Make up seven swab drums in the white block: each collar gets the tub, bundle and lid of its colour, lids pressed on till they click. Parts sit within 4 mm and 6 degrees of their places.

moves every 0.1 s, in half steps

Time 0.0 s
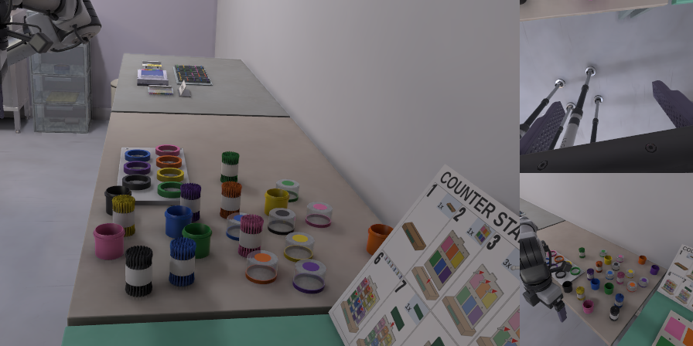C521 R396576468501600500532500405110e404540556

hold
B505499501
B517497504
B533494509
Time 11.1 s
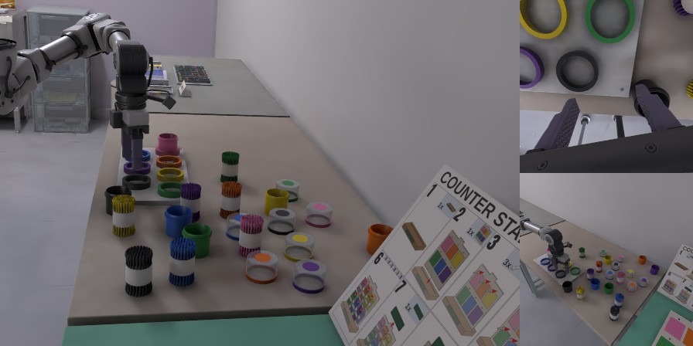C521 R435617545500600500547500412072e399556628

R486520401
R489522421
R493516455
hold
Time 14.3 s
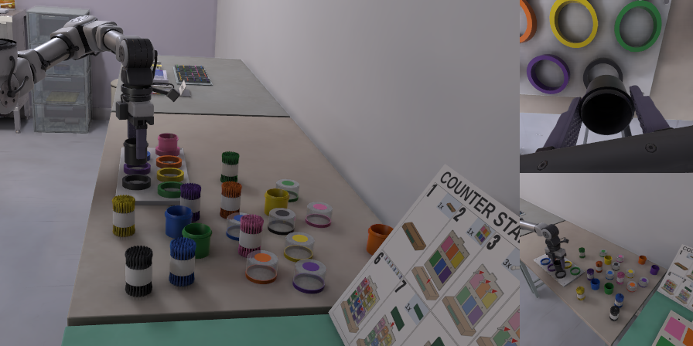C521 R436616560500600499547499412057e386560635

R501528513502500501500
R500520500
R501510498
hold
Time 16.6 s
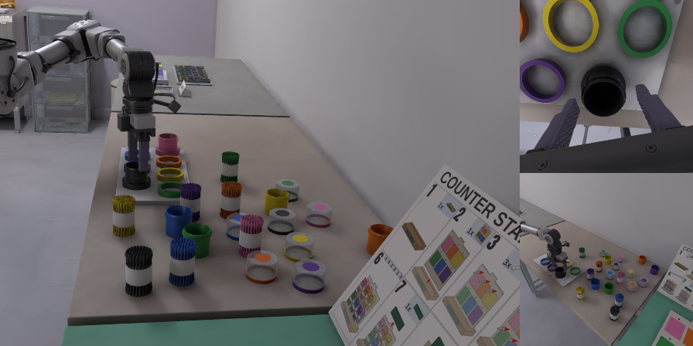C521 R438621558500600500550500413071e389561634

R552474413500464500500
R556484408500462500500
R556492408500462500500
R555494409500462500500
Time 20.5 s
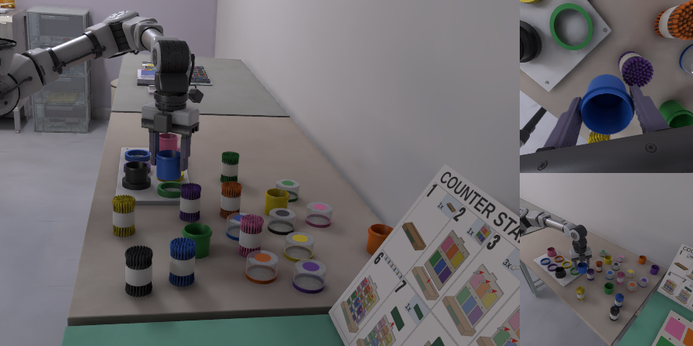C521 R459610531500600500595500469057e419552610

R453502609
R453500609
R456500607
R456502607
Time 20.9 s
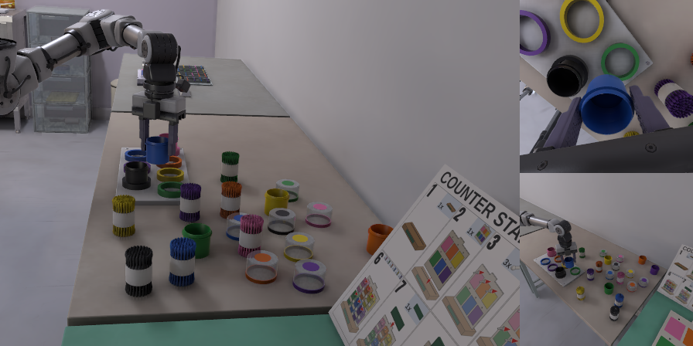C521 R449610554500600500595500469057e400554627

R456504607
R453504609
R454506607
R456506607
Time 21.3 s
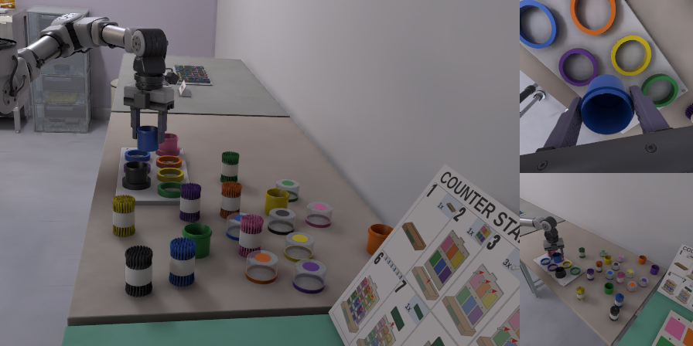C521 R439611576500600500595500469057e376559638

R456508607
R454510607
R455512605
R461516592
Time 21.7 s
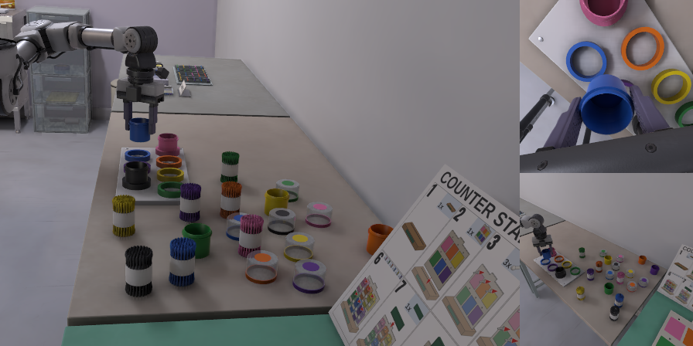C521 R430614598500600499595500469057e354566642

R468522574
R482528542
R494528515
R501520503
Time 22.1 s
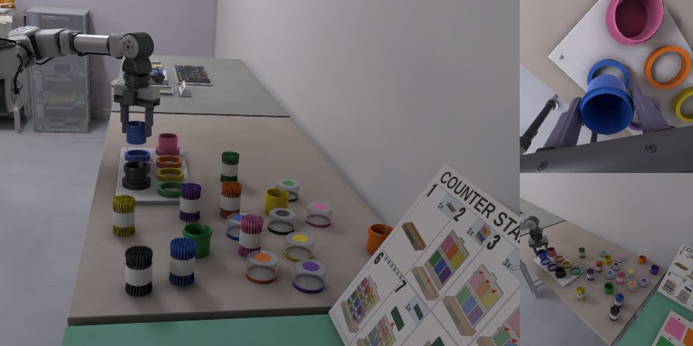C521 R427619606500600500595500469057e344571642

hold
R500502500
hold
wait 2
R503520499
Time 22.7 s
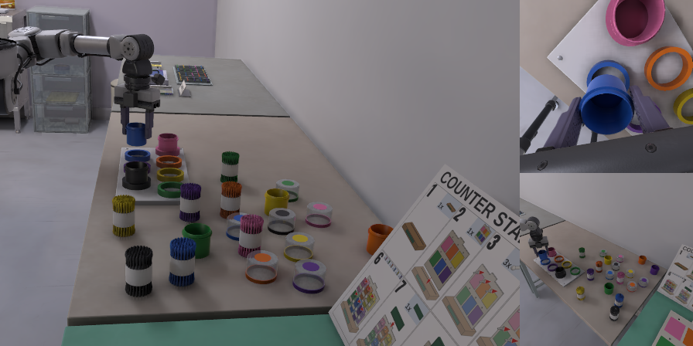C521 R427620606500600500595500469057e344571642

R505542498
R505548498
R502542501
R500528500
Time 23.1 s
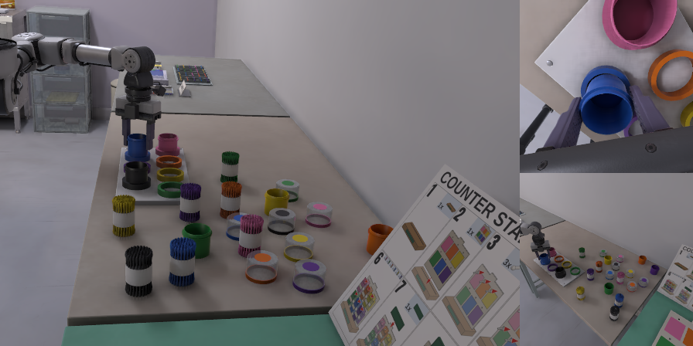C521 R428628606499600500595500469057e345575642

R500516500501500498514
hold
R500500500500500500500
R500500500
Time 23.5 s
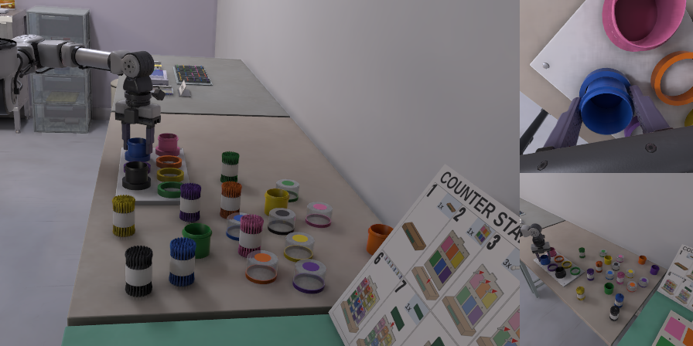C521 R428630606500600500595500468057e345576642

hold
hold
hold
hold
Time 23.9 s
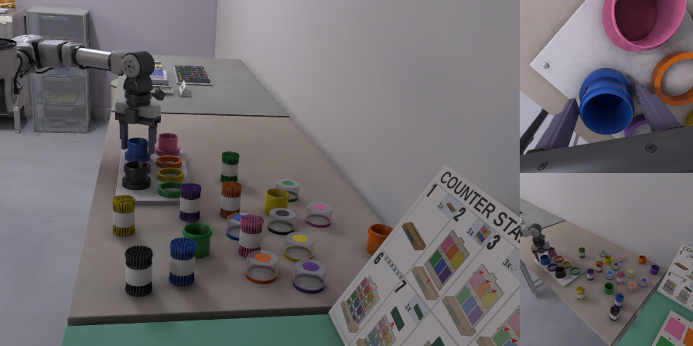C521 R428630606500600500595500468071e345576642

hold
hold
R500466500
R506436496
R535436475
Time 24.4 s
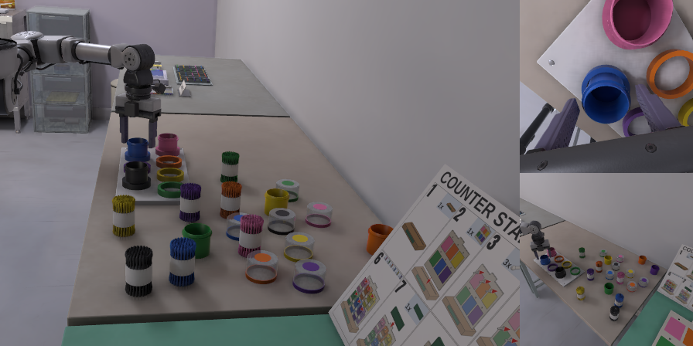C521 R428624605500600500595500469071e345573642

R567458452
R589478439
R592486436
R593492434
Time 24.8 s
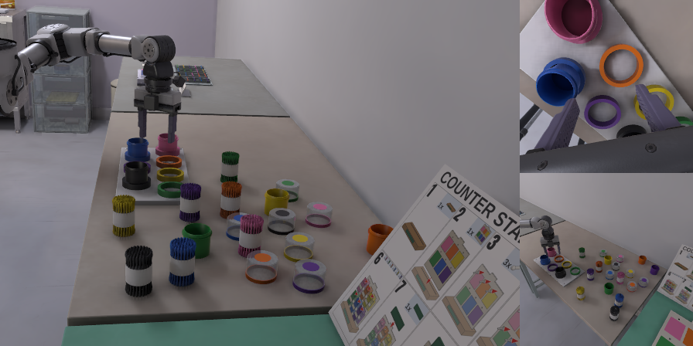C521 R444617594500600500595500468071e367567641

R593494434
R592496436
R590496435
R590498435
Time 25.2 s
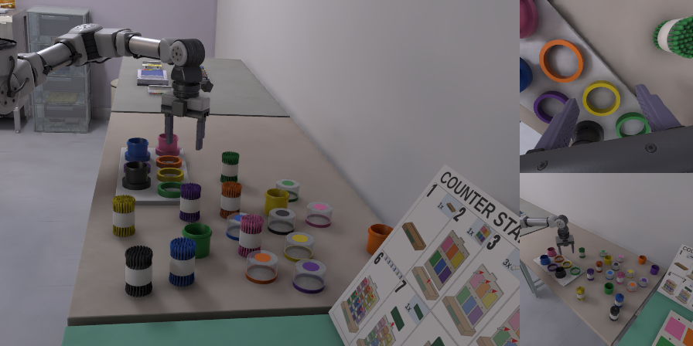C521 R464616581499600500595501469071e391564634

R592500436
R592502436
R592502436
R592502436
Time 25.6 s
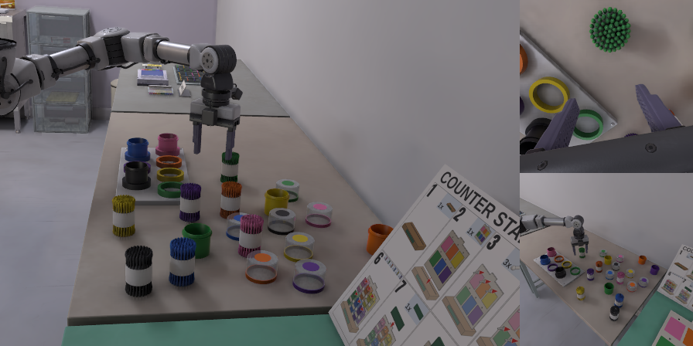C521 R483616567499600500595501469071e411564622

R592504436
R592508436
R591510438
R591512438
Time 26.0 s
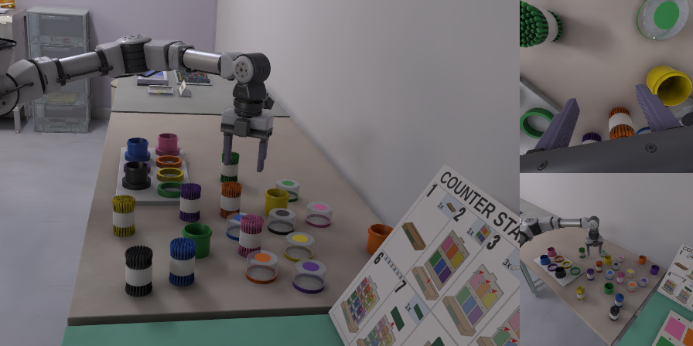C521 R502617553499600500595500469071e428565605

R589514439
R577518448
R562522459
R537516480
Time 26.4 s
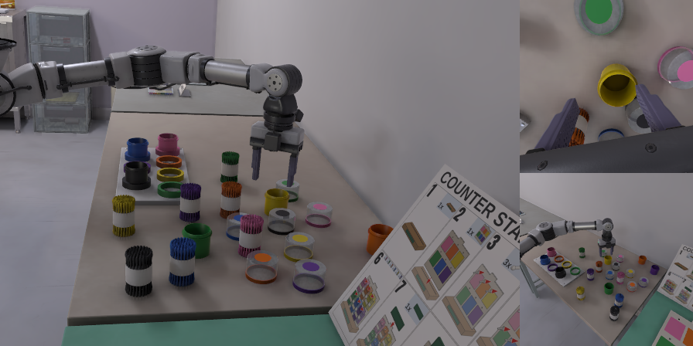C521 R518621542500600500595500469071e439568585

R513508494
hold
R499500502
R502506501
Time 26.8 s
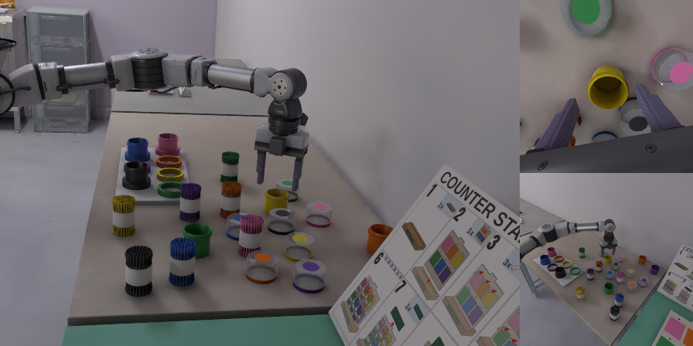C521 R520622541500600500595500469071e440569583

R503532499
R503558499
R502558501
R501540503
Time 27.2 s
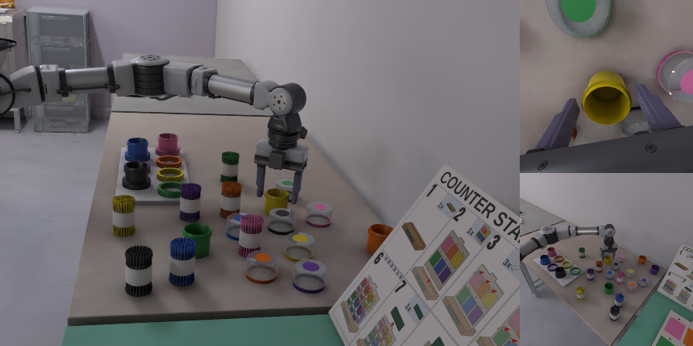C521 R520631541500600500595500468071e440574584

R500518500
hold
hold
R500500500500500500484
hold
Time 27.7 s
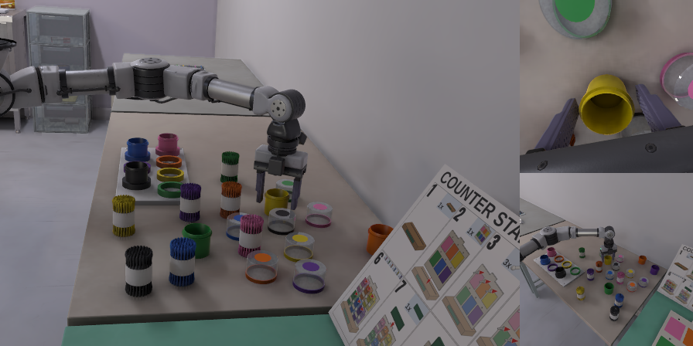C521 R520633541500600500595500468071e440575584

hold
hold
hold
hold
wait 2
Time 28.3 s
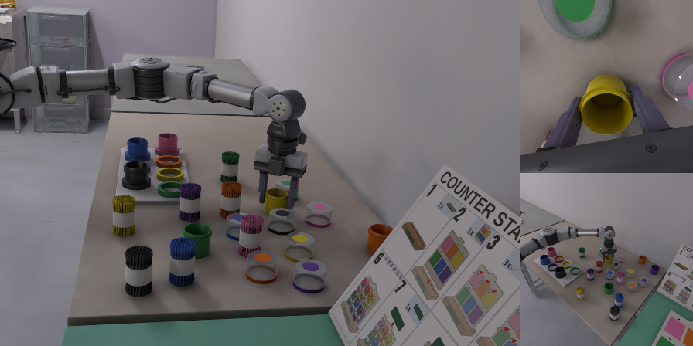C521 R520633541500600500595500468057e440575584

R494470504
R484440509
R457428523
R434440535
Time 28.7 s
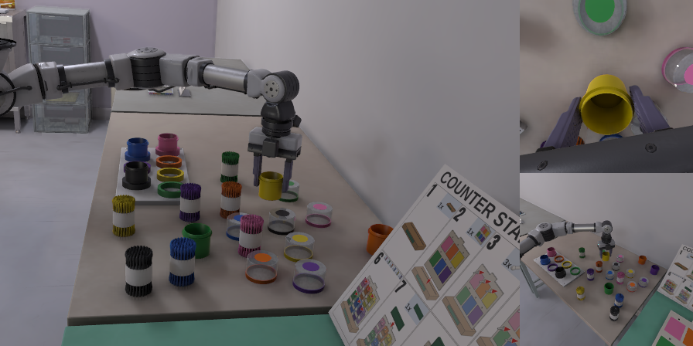C521 R514622544501600500595500468057e438570589

R417452546
R410462548
R405472548
R403480549
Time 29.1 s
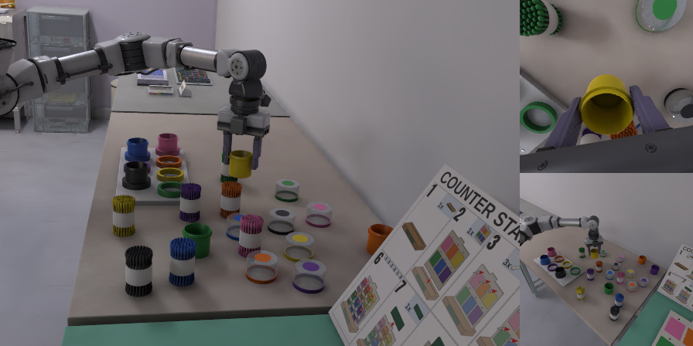C521 R496615554501600500595499468057e426564607

R405484550
R403490549
R403494549
R402498551e416504565
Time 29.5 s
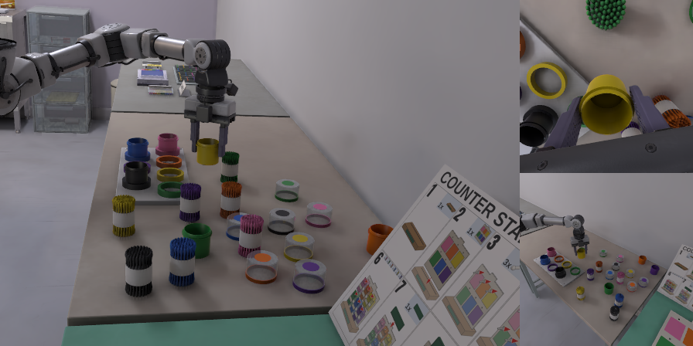C521 R476613564501600500595499468057e410561623

R404502552e414510560
R405508550
R416514541
R434520533
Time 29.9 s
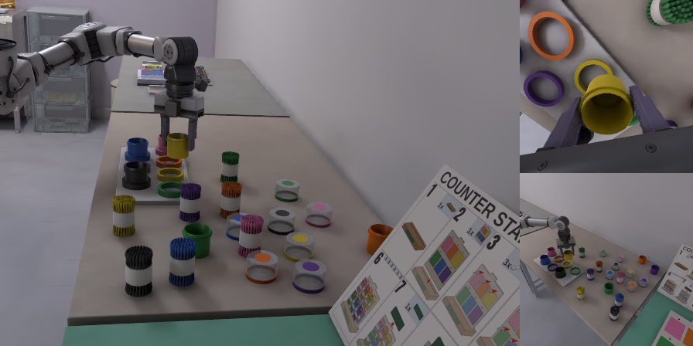C521 R457615574501600500595499468057e392563634

R463528520
R486530508
R498520499
hold
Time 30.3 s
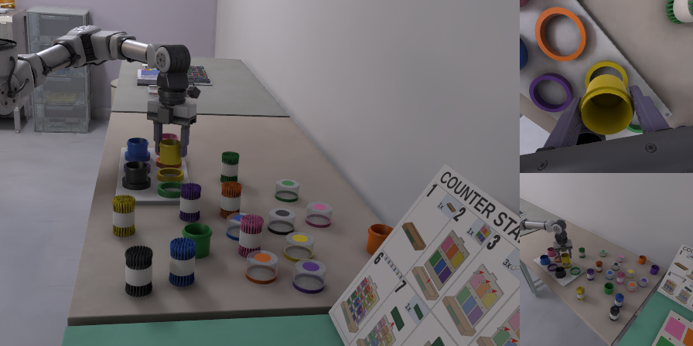C521 R454619575500600500595500468057e387566636

hold
hold
R501522503
R503544503
R502550501
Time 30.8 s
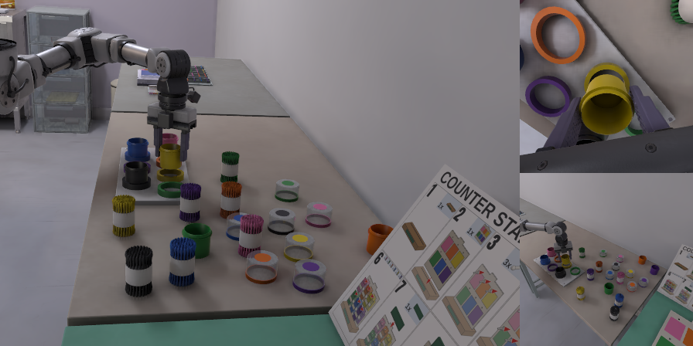C521 R454624576500600500595500468057e387568637

R500542500
R500528500
R500516500500500500514
hold
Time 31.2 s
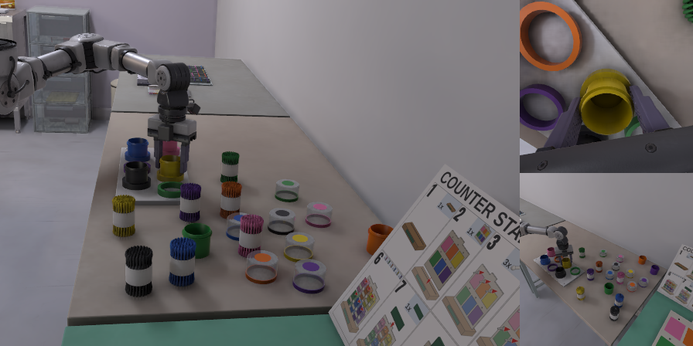C521 R454630576500600500595500469057e387571637

hold
hold
hold
hold
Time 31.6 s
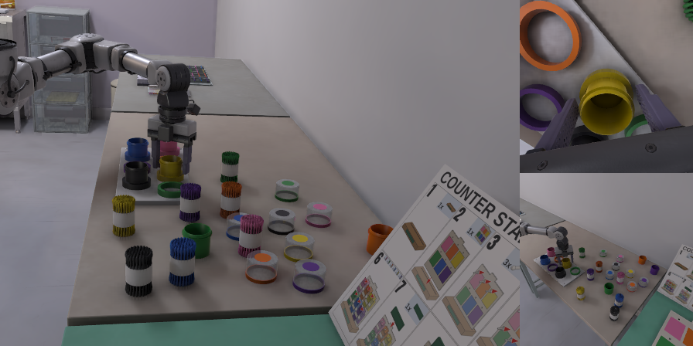C521 R454630576500600500595500468071e387571637

hold
hold
R500466500
R502434494
R513434460
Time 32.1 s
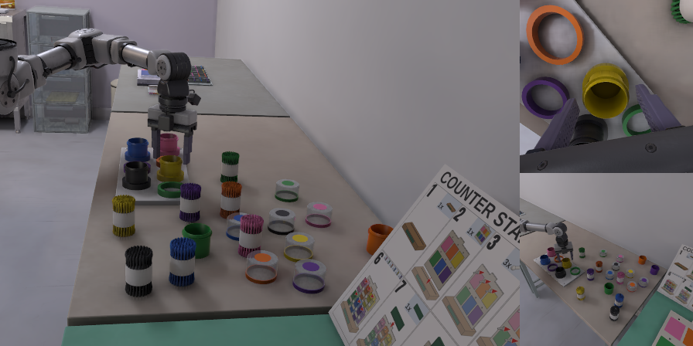C521 R455622575500600500595500469071e387568636

R524456419
R530476396
R532486390
R532492390
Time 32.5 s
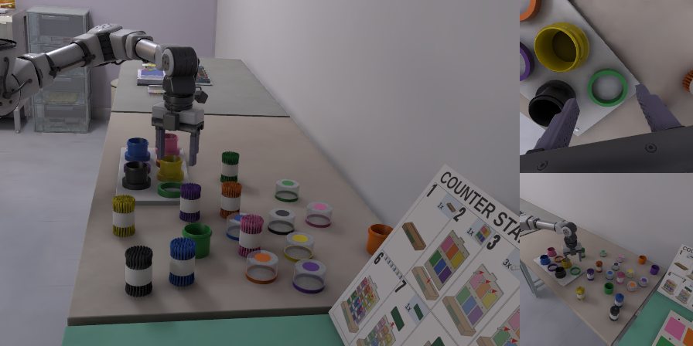C521 R461617553500600500595500468071e404562627

R532494390
R532496390
R532498390
R532500390
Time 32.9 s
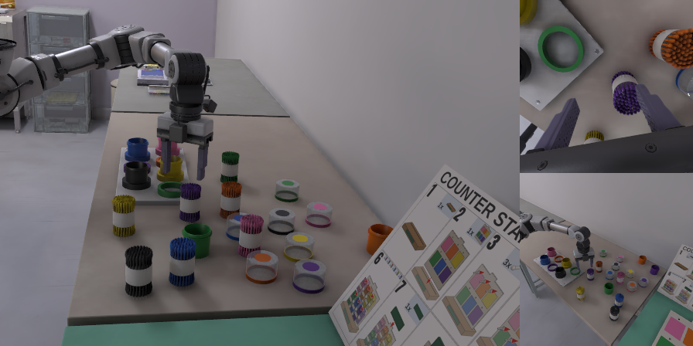C521 R468616530500600500595500469071e421560611

R532502390
R532504390
R531506392
R531510392
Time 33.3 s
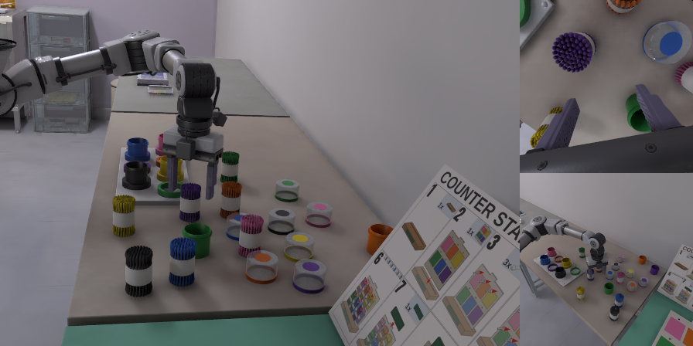C521 R474617507500600500595500469071e434560592

R531514394
R528520408
R522524429
R513516460
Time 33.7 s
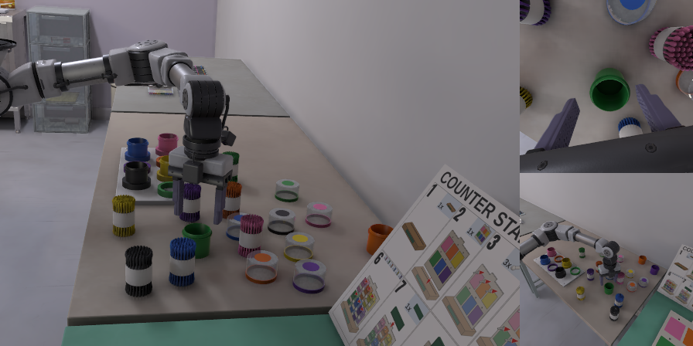C521 R480621490500600500595500468071e442563573

hold
R501500498
hold
R500506500
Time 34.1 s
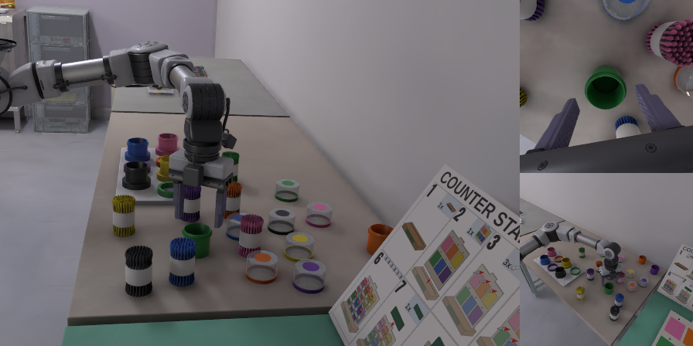C521 R480622489500600500595500468071e442563572

R499532502
R499560502
R499560502
R500540500
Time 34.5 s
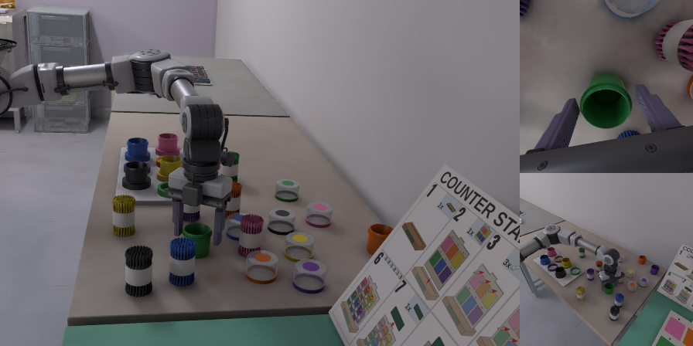C521 R480632489500600500595500469071e443568572

R500518500
hold
hold
R500500500500500500484
hold
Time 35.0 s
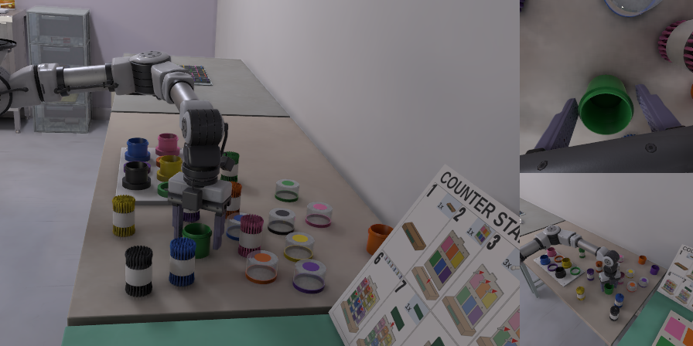C521 R480633489500600500595500468071e443569572

hold
hold
hold
hold
R499470504
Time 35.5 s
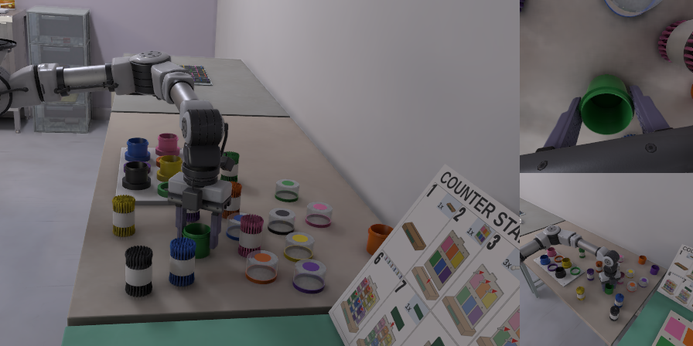C521 R480633489500600500595500469057e443569572

R496438511
R489418530
R484420549
R478430571
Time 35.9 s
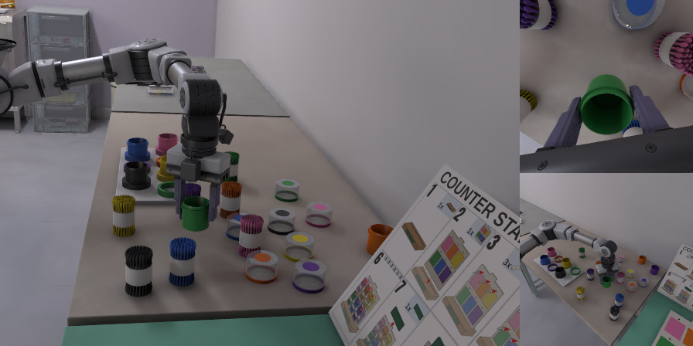C521 R478619495500600500595500468057e440561578

R473444584
R468460591
R467474594
R468486599
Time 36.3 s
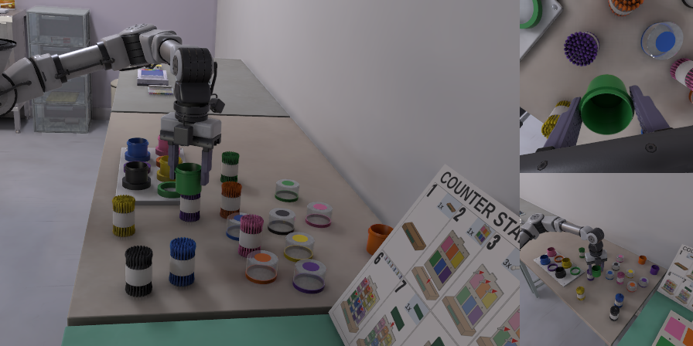C521 R472610513501600500595499468057e431556595

R467494601499500502500
R467502601
R467508601e438518581
R468514599
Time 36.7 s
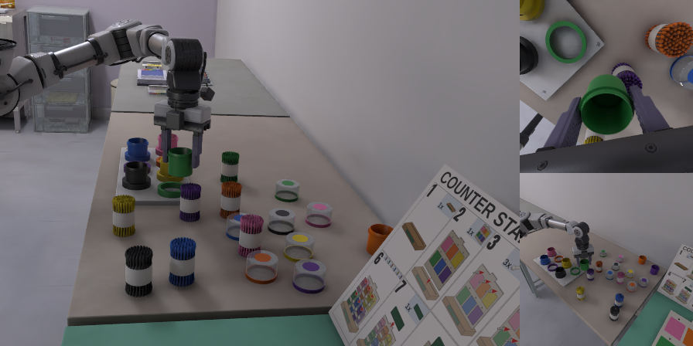C521 R465610534500600499595500468057e419558613

R469520595
R473530579
R480536561
R490536533
